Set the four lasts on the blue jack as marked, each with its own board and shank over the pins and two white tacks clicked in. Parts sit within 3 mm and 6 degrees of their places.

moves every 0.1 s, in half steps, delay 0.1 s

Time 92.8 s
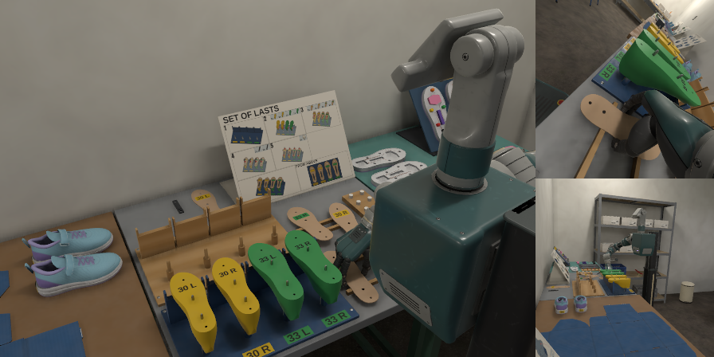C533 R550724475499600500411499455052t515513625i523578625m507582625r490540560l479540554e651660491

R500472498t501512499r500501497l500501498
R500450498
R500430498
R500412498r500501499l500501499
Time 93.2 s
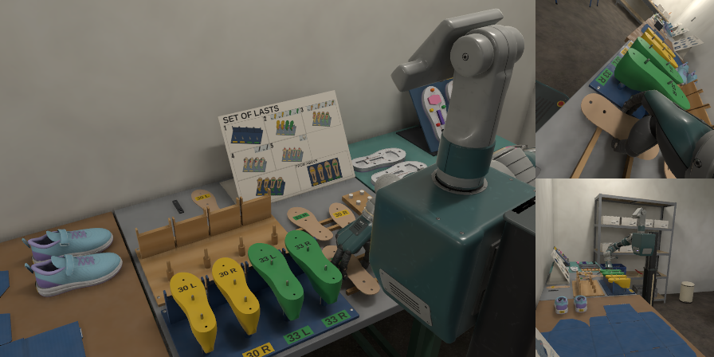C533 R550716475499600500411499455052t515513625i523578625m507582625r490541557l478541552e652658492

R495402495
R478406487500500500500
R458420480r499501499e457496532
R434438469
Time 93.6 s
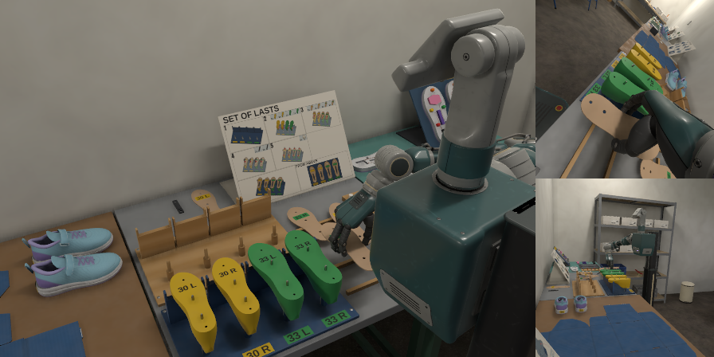C533 R548696474499600500411499455052t515513625i523578625m507582625r490542557l478542551e651653495

R417454459502500501500
R406468456
R404478455502502501500
R404490455502502501500
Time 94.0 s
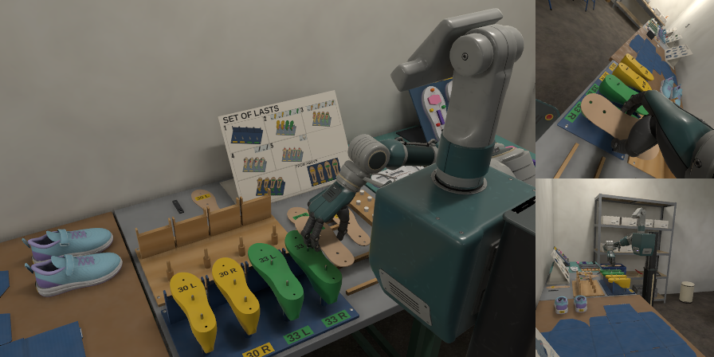C533 R529687466498600501410499455052t515513625i523578625m507582625r490542556l478542551e629658504

R406498454
R410510455502500501500
R417520459
R443526471502500501500
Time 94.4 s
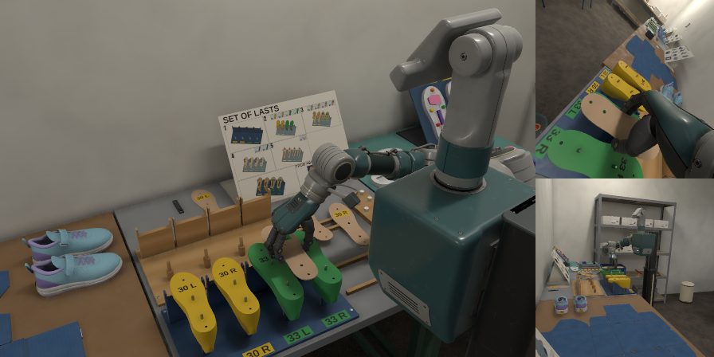C533 R509687456498600503410499456052t515513625i523578625m507582625r490542556l478542551e602664505

R471526485
R492518492
hold
R500500498500500502500
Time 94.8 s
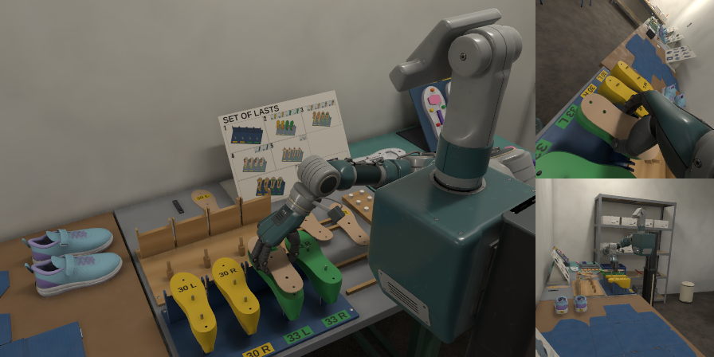C533 R503692454497600503410499456052t515513625i523578625m507582625r490542556l478542551e594667502

hold
R500500498
R500502498
R500506498502498500500
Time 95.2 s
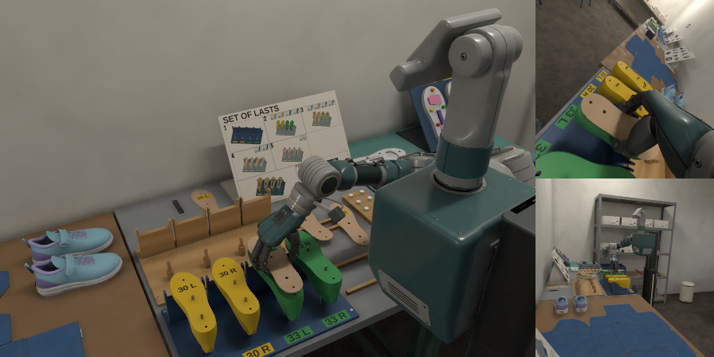C533 R503692454497600503410498456052t515513625i523578625m507582625r490542556l478542551e594667502

R500508500
R500506498
R500508498
R500508498
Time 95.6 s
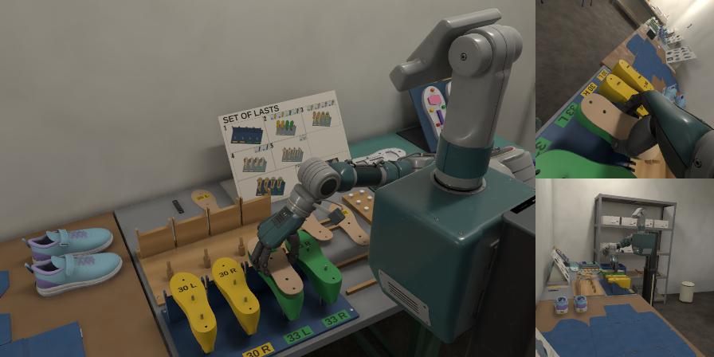C533 R503693454497600504411499455052t515513625i523578625m507582625r490542556l478542551e595667502

R501508498
R501510496
R499510496i500495500m499494499
R500508498
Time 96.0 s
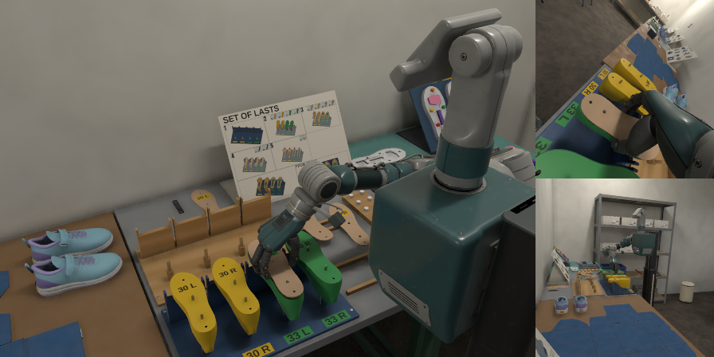C533 R503695454497600504411499455052t515513625i523578625m507582625r490542556l478542551e595668502

R500508498
R500508498
hold
R500500498
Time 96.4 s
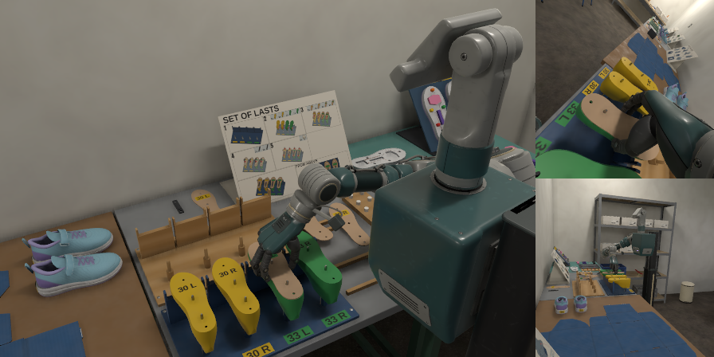C533 R503697454497600504411499455052t515513625i524578626m506582625r490542556l478542551e596669501

hold
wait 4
Rt500509499i500496499m500496499
Rt500502500i500499500m500499500
Rt500499500i500501500m500501500
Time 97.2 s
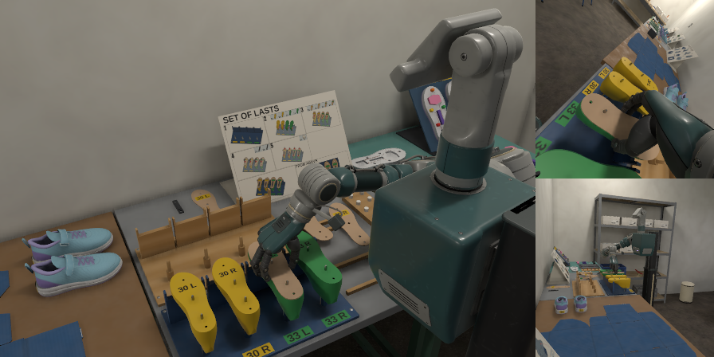C533 R503697454497600504411499455053t515513625i524578625m506582625r490542556l478542551e596669501

Rt500499500i500501500m500501500
R499500496t500498500i500502500m500502500
Rt500498500i500503500m500502500
Rt500496500i500504500m500504500
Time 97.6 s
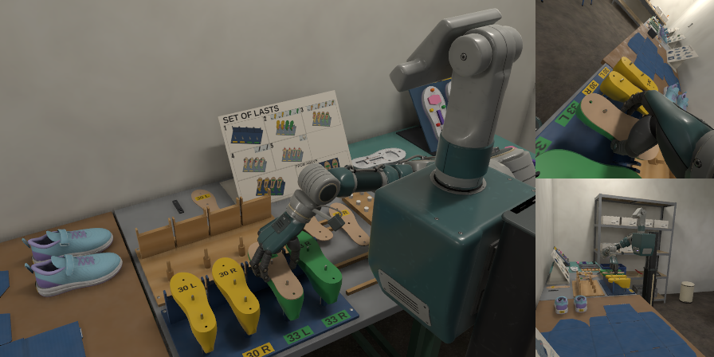C533 R503697454497600504411499455057t515510625i524580626m506584625r490542556l478542551e596669501

Rt500498500i500505500m500502500r500499502l500499501
R500494498i500503500m500500499r500499504l501498503
R500478498m500499500l501497504
R500462502t500496500i500504500m500503500r500499506l501499505
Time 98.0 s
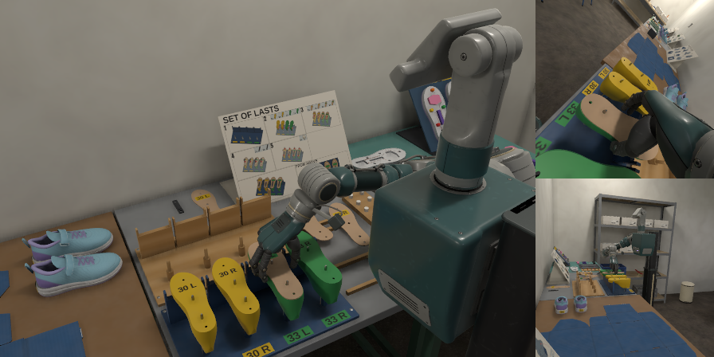C533 R503696454497600504411499455063t515508625i524585626m506586625r490541559l478540553e596669501

R504454517t500491500i500509500m500509501
R508456539498498499500t500491500i500509500m500509500r500499505l500500503
R515468566r500500502
R521482588495500497500r500500502l500500502
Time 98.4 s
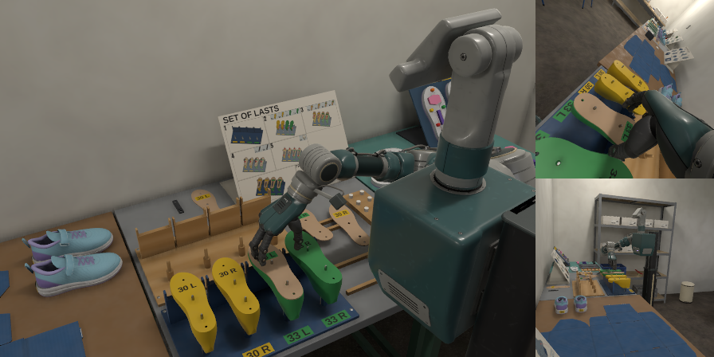C533 R504687461497600503411499454080t515500625i524594626m506594626r490540565l479539558e596664504

R523496595495500497500
R523506595495498497500
R522514593495498497500
R522518593
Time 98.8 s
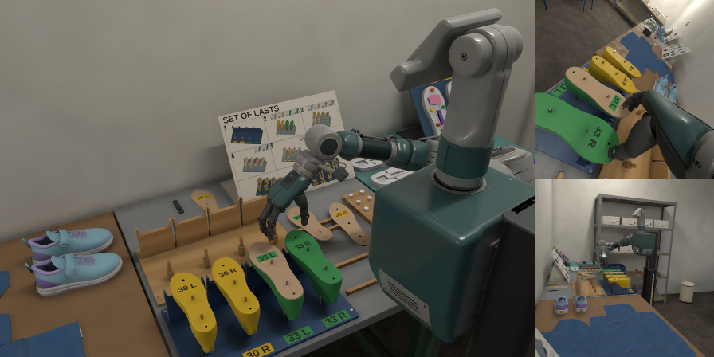C533 R510686482499600499411499454082t515498625i524595626m506595625r490540566l478539560e607660507

R522522593497500497500
R522524593495500497500
R522530592495500497500
R522534592498500499500
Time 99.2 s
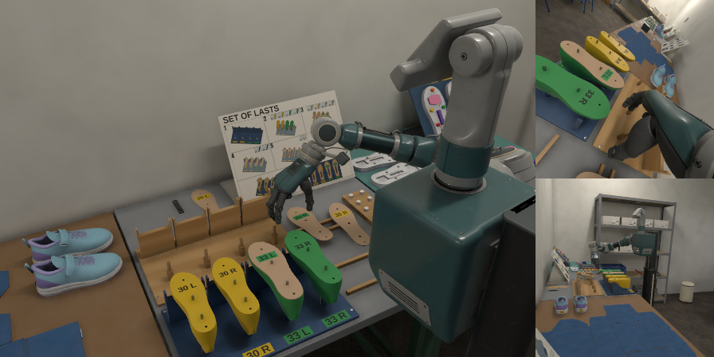C533 R515692503501600496412499453082t515498625i524595626m506595625r490540566l478539560e613659507

R521536590498498499500
R522540585497498497500
R520544584497500497500
R519550580498500499500
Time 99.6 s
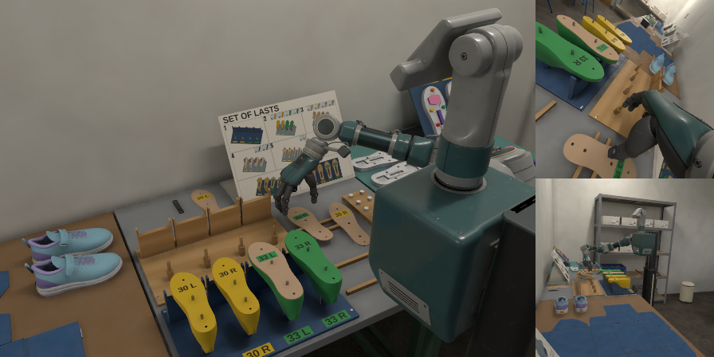C533 R520701523503600492412499453082t515498625i524595626m506595625r490540566l478539560e612659507

R516556568498500499500
R512558555
R508548531500500498500
R505534511
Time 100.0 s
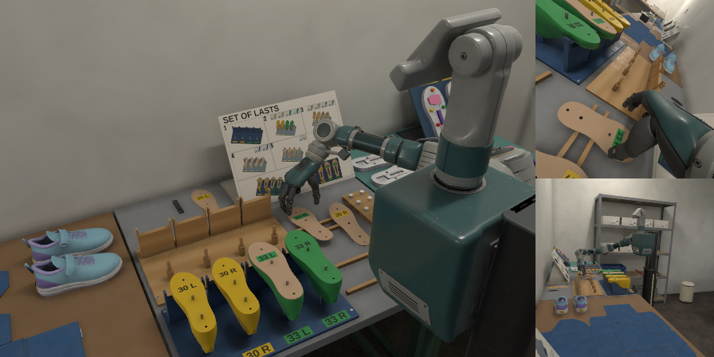C533 R523713537504599490412498453082t515498625i524595626m506595625r490540566l478539560e605661506

R500518500
R500504498
hold
hold
R501510496502500500500
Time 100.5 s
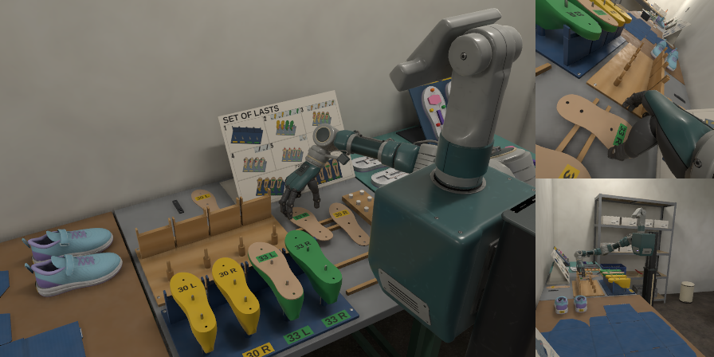C533 R523716538504599490412499453082t515498625i524595626m506595625r490540566l478539560e603662506

R501522496
R501530496e489504499
R500530498
R500524498
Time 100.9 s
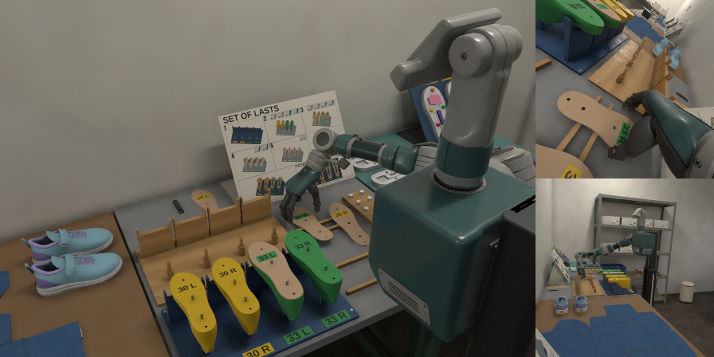C533 R523721538504599490412499453082t515498625i524595626m506595625r490540566l478539560e603663505

R499518496
R499508496
hold
hold
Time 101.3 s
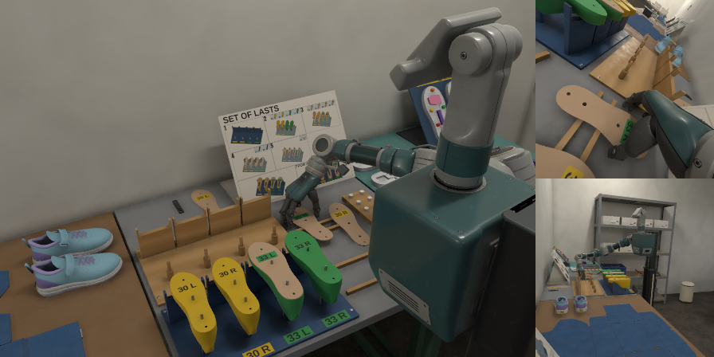C533 R523725538504599490412499452082t515498625i524595626m506595625r490540566l478539560e601664504

Rt500502500i500498500m500497500
Rt500504500i500496500m500495500
Rt500504500i500496500
Rt500504500i500496500m500495501
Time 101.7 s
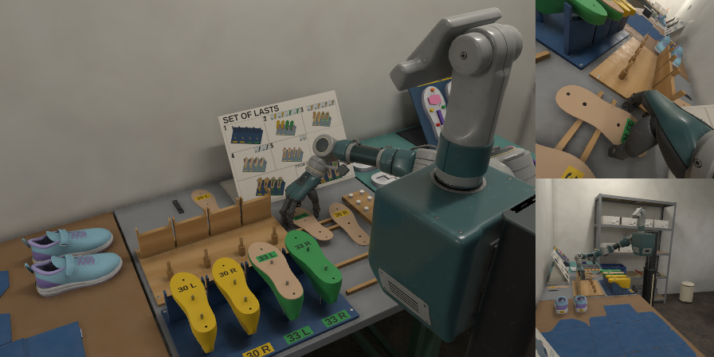C533 R523725538504599490412499453077t515501625i524592626m506593625r490540566l478539560e601665504

Rt500504500i500496500m500495501
Rt500504500i500496500m500495500
Rt500504500i500496500m500495500
Rt499499500i500496500m500501500
R501500498501500498500t500503500i500499500m500499500
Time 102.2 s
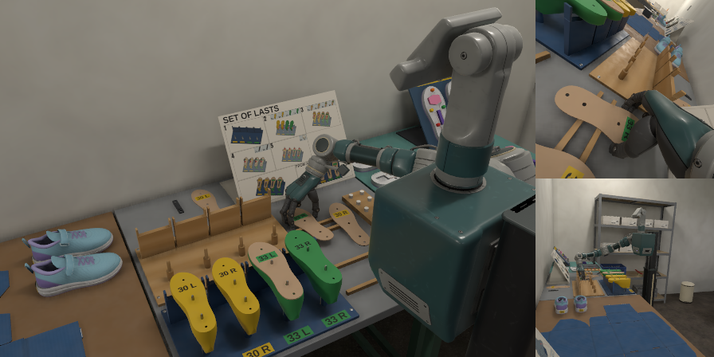C533 R523725538504599490412499452069t516504625i524587626m506590625r490540566l478539560e601665504

Rt500508500i500498500m500496500r500500498l501500498
Rt501513500i499497500m500493500r500500497
Ri499495500r500500497l501500497
Rt501511500i499493500m500492500r500500497
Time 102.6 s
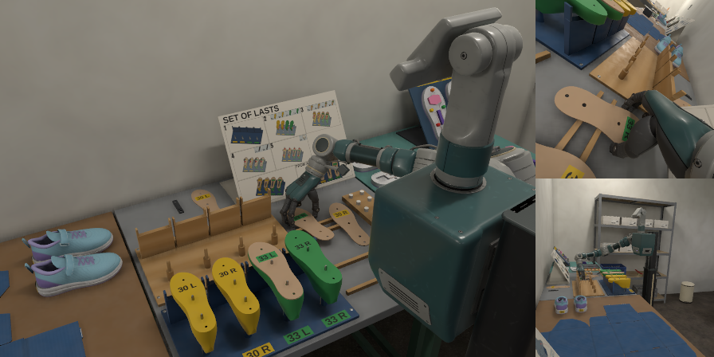C533 R523725538504599491412499452068t515506624i524587625m506590625r490540564l479539558e602664504

Ri500493500r500500497l501500498
Rr500500497l500500498
Ri500494500r500500497l500500498
hold
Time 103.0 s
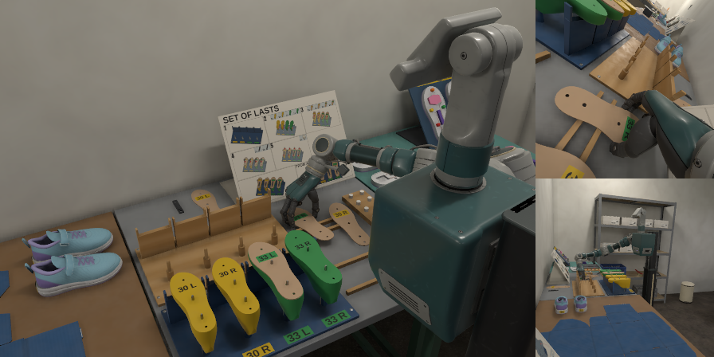C533 R523725538504599491412499452067t516506625i524587625m506589625r490540561l479539555e602664504

R500498498t500512500r500501497l500501498
R499488496
R499472494
R499446488r500501498l500501498
R498426476
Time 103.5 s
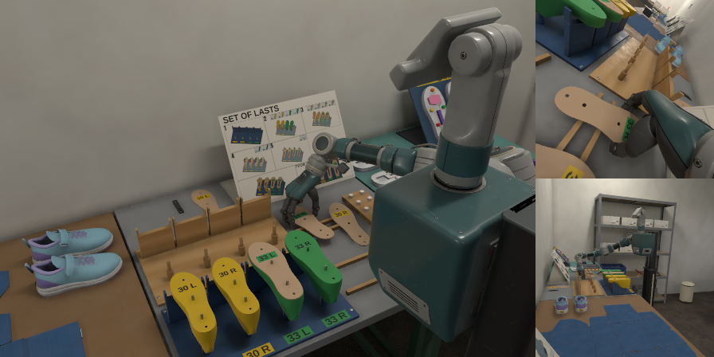C533 R523722538505599491412500453067t516506625i524587625m506589625r490541558l478540553e602664505

R499418455
R496418437r499502499
R496424420502500501500e543482506
R494432413
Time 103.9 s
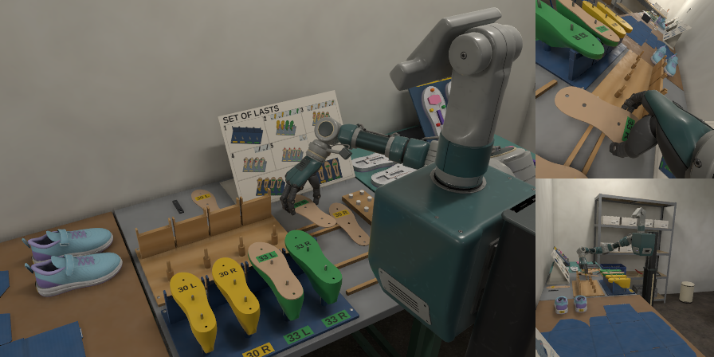C533 R523706529505600492412500453067t516506625i524587625m506589625r490542556l478541551e610660506

R494444406500500502500
R493452401500500502500
R494460396
R496466396502500500500
